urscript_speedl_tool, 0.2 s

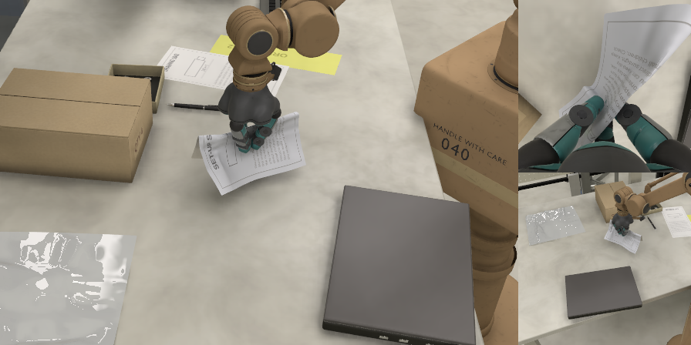R 13 811 1109, 0 100 0, 54 0 -84, 4, tips 0 -12 121, 12 7 121, -10 6 120. Camera 910, 3 62 78, 100 -4 0

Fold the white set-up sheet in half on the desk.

speedl(in_tool([-0.001, 0.018, -0.007, -0.57, 0.02, 0.00]), a=5)
rq_move(250)
set_thumb([0.000, 0.000, 0.000])
set_index([0.000, 0.000, 0.000])
set_middle([0.000, 0.000, 0.000])
